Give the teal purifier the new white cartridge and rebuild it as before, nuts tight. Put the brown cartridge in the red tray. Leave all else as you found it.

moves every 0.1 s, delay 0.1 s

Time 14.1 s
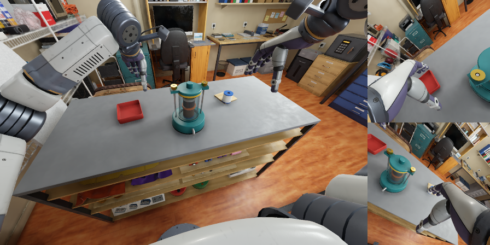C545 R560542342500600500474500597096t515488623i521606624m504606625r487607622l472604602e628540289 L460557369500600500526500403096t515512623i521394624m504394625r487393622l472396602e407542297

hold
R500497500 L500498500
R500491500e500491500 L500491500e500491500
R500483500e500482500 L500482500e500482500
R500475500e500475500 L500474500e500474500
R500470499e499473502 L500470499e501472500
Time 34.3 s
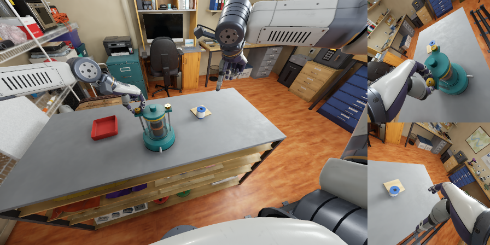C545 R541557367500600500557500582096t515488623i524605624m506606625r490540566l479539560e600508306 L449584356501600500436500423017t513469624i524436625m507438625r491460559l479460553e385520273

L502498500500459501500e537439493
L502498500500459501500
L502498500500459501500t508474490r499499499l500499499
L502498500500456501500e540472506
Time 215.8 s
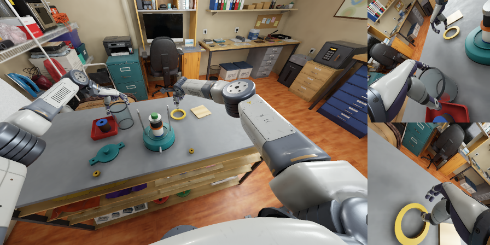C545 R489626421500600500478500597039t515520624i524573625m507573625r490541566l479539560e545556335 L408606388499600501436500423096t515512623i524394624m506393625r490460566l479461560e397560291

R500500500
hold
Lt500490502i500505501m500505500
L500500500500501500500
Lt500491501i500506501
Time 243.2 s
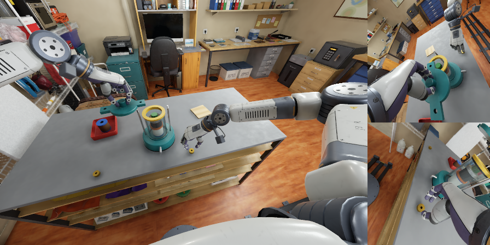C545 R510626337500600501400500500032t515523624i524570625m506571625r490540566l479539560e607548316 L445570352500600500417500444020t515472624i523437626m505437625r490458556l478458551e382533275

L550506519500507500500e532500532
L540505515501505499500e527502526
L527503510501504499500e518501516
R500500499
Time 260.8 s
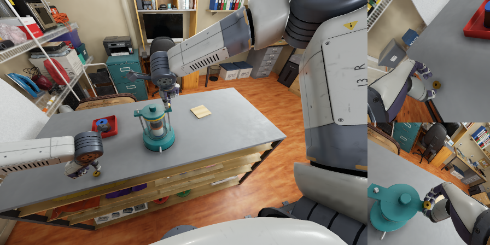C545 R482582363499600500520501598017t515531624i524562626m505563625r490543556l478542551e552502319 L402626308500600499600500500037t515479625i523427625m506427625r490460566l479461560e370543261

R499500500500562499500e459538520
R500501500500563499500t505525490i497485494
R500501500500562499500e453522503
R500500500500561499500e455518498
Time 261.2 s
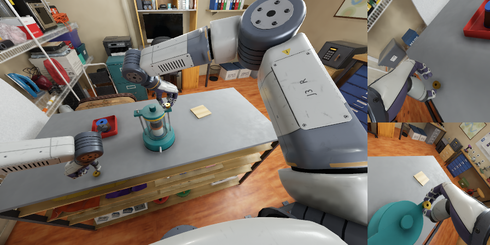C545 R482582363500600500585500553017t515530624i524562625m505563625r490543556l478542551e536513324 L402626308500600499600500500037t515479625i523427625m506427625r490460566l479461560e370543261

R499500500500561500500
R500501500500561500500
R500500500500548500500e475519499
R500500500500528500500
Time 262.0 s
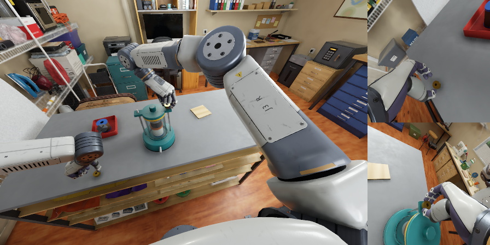C545 R481582363500600500596500471018t516530624i524562625m505563625r490543556l478542551e522523324 L402626308500600499600500500037t515479625i523427625m506427625r490460566l479461560e370543261

R500499500500499500500t501506499i500497499m500498499
R500498500500498500500t500499500i501501500m500501500
R500498500500496500500t500497500i500503500m500503500
R500498500500490500500t500496500i500505500m500505500
R500499500500473500500t500494500i499507500m500507500r500498504l501498502e515493503
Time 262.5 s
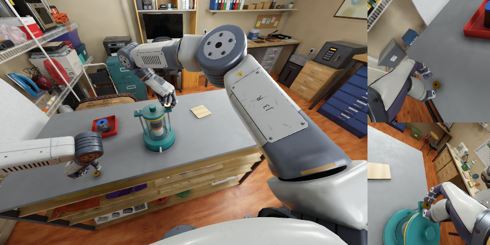C545 R481582363500600500597500475023t516528624i525565626m505565625r490543556l478542551e522522324 L402626308500600499600500500037t515479625i523427625m506427625r490460566l479461560e370543261

R500499500500454500500t499496500m501504500r500499503l501497504
R500500499500442500500i499503500r500498507l500499504
R501499499500438500500m501500500r500500504l500499503
R501499499500438500500r500499503
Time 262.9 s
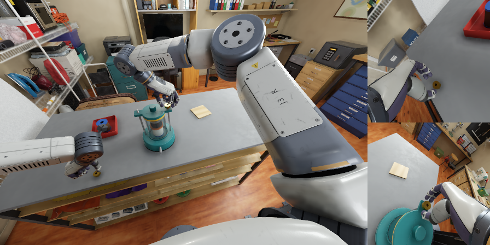C545 R481582363500600500594500534033t515523624i524571626m506570625r490541561l478540555e534515325 L402626308501600499600499500037t515479625i523427625m506427625r490460566l479461560e370543261

R500499499500439500500r500500502l500500502
R500501500500438500500r500500502l500500502
R500501500499438500500r500500502e557499501
R501500500499439500500r500500502l501500502
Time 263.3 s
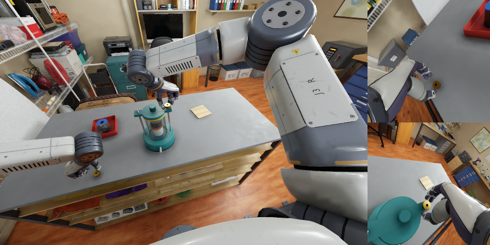C545 R481582363500600500539500592033t515523624i524571626m506570625r490541564l478540557e554512326 L402626308501600499600499500037t515479625i523427625m506427625r490460566l479461560e370544261

R501500499500439501500e558512500
R501500499500441501500r500499501
R501501500500443501500l500500501
R501501501500447500500e537524500
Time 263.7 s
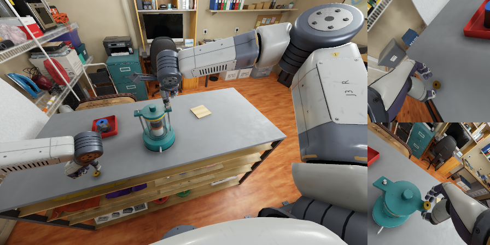C545 R481581363500600500462500592033t515523624i524571626m506570625r490540566l479540559e574518326 L402626308500600500600500500037t515479625i523427625m506427625r490460566l479461560e370543261

R501501502500451501500
R500500502499454501500
R500500502499455500500
R500501501500455500500
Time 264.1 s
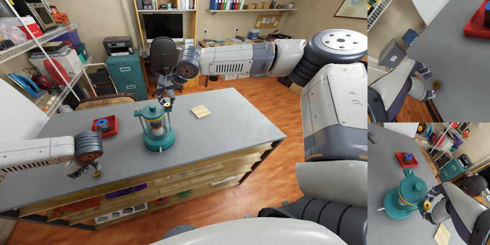C545 R482581363500600500414500551033t515523624i524571626m506570625r490540566l479539559e581528327 L402626308500600499600500500037t515479625i523427625m506427625r490460566l479461560e370543261

R501501501500452500500
R501501501500448500500
R500501501500444500500
R499501500500441500500e454519514
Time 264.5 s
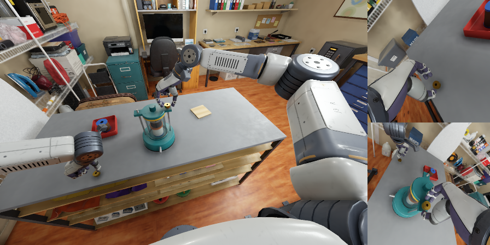C545 R482581363500600500401500489033t515523624i524571626m506570625r490540566l479539559e575540332 L402626308500600499600500500037t515479625i523427625m506427625r490460566l479461560e370543261

R499501500500439500500
R499500500500438500500
R499500500500443500500e433499504
R499500500500454500500
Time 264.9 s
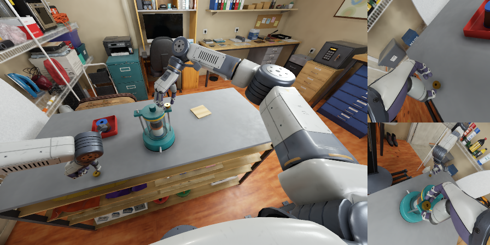C545 R482582363499600500437499422033t515523624i524571626m506570625r490540566l479539559e553544335 L402626308500600499600500500037t515479625i523427625m506427625r490460566l479461560e370543261

R499499500501466499500
R500500500501473499500
R500500500501475499500e470491494
R500501501501478499500e474483493
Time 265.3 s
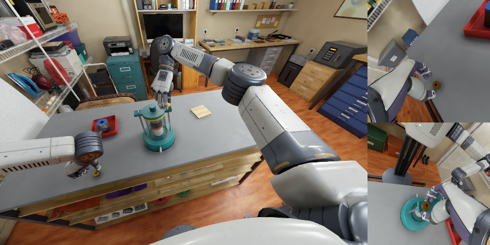C545 R481582363499600499479499402033t515523624i524571626m506570625r490540566l479539559e539542334 L402626308500600499600500500037t515479625i523427625m506427625r490460566l479461560e370543261

R500500501501487499500
R500499500
hold
R501500500500500500500
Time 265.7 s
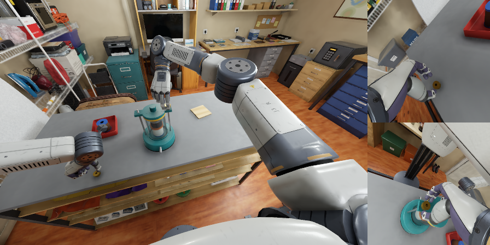C545 R482582364500600500494500400033t515523624i524571626m506570625r490540566l479539559e535539332 L402626308500600499600500500037t515479625i523427625m506427625r490460566l479461560e370543261

Rt500501501i500497500m500498501
Rt500504501i500495500m500496501
R500501500t500504500i500495500m500495500
R500502501500501500500t500506500i500494500m500494500
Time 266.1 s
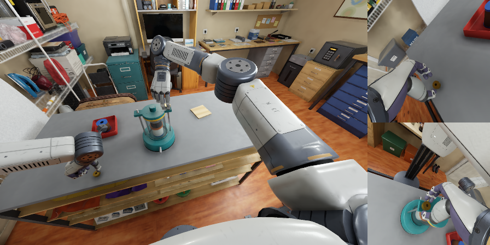C545 R482582363500600500494500400028t515525625i524567626m506568626r490540566l479539559e535539332 L402626308500600499600500500037t515479625i523427625m506427625r490460566l479461560e370543261

R501503501500502500500t500506500i500494500m500494500
R500502501500502500500t500505500i500494500m500495500
R500501501500503500500t500506498i500496499m500496498
R500501501500504500500t502517494i499492497m499492496r500501498l500500498
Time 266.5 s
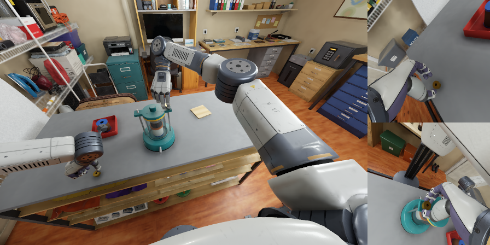C545 R482582364500600500492500400021t515528625i524563626m507564626r490540566l479539559e536539333 L402626308500600500600500500037t515479625i523427625m506427625r490460566l479461560e370543261

R500501501500507500500t503527490i498488495m499488494r500500497
R500501501500521500500t502523492i498489496m499489495l501500497e525497503
R500501500500541500500t502519494i498491497m500490496r500500497
R501500501500556500500t502521492i498489496m500489495r500500497l501501498e567494503
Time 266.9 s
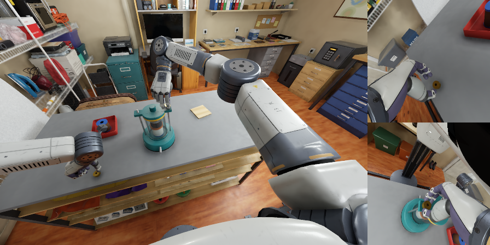C545 R482582364500600500475500403018t516530624i524562625m506563625r490540563l479539557e544539334 L402626308500600499600500500037t515479625i523427625m506427625r490460566l479461560e370543261

R501500501500562501500t502524491i498488496m500488495l501501498
R501501501500563501500t502526490i498487495m499487494r500500497l500500498e570486492
R500500500500562501500m499486494l500500498
R500500500500560500500r500501497l500500498
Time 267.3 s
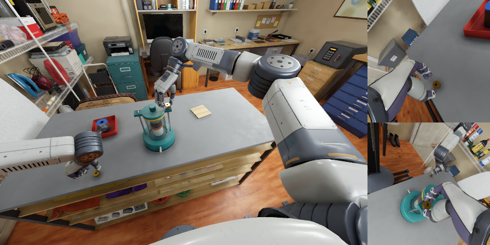C545 R482582364501600500413501450018t515531624i524562625m507564625r490540560l479540554e569534332 L402626308500600500600500500037t515479625i523427625m506427625r490460566l479461560e370543261

R500500500500557501500l500501498e535467482
R500500501500553501500t503523492i497489497m499487495l500501498
R500500500500548501500t503522492m499488495r499501498
R499501500500544500500t503523492i497489496l500501499e488443477
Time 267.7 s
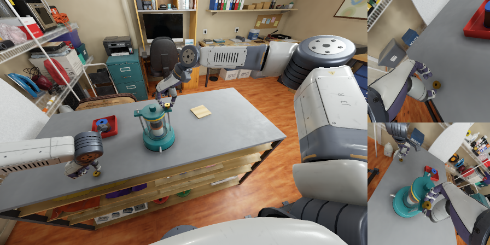C545 R482582364500600500402500521018t515530624i524562625m506564625r491541557l479541552e579520325 L402626308500600500600500500037t515479625i523427625m506427625r490460566l479461560e370543261

R499501500500542500500t502517494i498491497m499490496r499501499l500501499
R500501500500542500500i499491497r500502499e458434469
R500501500500542500500
R501500501500543500500e451458473
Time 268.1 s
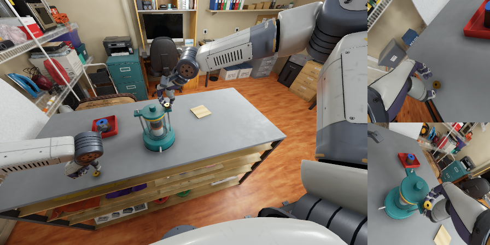C545 R482583363500600500428500569018t515530624i523562625m506564625r490543556l478542551e565497314 L402626308500600499600500500037t515479625i523427625m506427625r490460566l479461560e370543261

R501501501500545500500e463482487
R501501501500548500500t502520493i498490496m500489495e474501502
R500501501500553500500t502518494i498491497m500490496e477516515
R500500501500558500500t502519494i498490497e475527524
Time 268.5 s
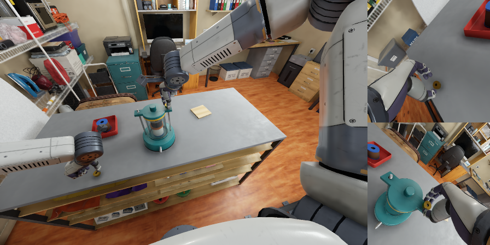C545 R482582363500600500479500598018t515530624i524562625m506563625r490543556l478542551e554494313 L402626308500600499600500500037t515479625i523427625m506427625r490460566l479461560e370543261

R500500501500561500500t502518494i498491497e472537529
R500500501500562500500t502521493i498490497m500490496e470546530
R501501500499562500500t502524492i498488496m500488495e465543523
R501501500499562500500t503526490i498487495m500487494
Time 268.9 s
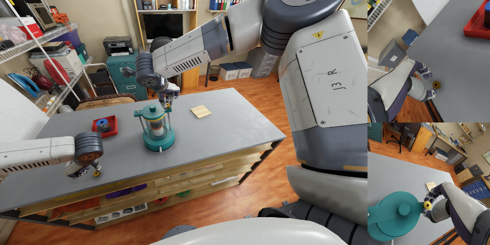C545 R481582364499600501555500584018t515530624i523562625m506563625r490543556l478542551e543510323 L402626308500600499600500500037t515479625i523427625m506427625r490460566l479461560e370543261

R501501500499562499500
R501500500500562499500t503524491i499489496m499489495
R500500500500562500500t503526490i498488496m499487495
R501501500500559500500i498488496e467521497
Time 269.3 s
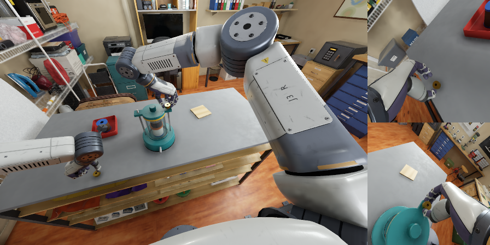C545 R482583364500600500599500517018t515530624i524562625m506563625r490543556l478542551e528520325 L402626308500600499600500500037t515479625i523427625m506427625r490460566l479461560e370543261

R501500500500541500500
R500500499500519500500e487501496
R500500499500504500500t503524492i499489496m500488495
Rt502519494i499491497m500490496
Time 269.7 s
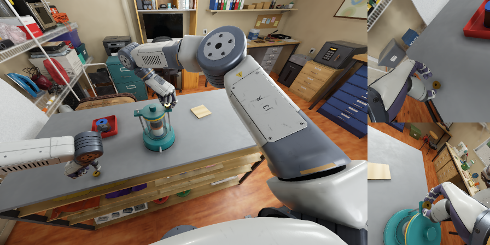C545 R482583364500600500596500471018t515530624i523562625m506563625r490543556l478542551e522522323 L402626308500600499600500500037t515479625i523427625m506427625r490460566l479461560e370543261

Rt502522492i498490496m500489495
Rt501513496i499494498m499494497
R500499500500498500500t500501500i500499500m500499500
R500498500500496500500t500498500i500502500m500502500
R500498500500494500500t500496500i500504500m500504500
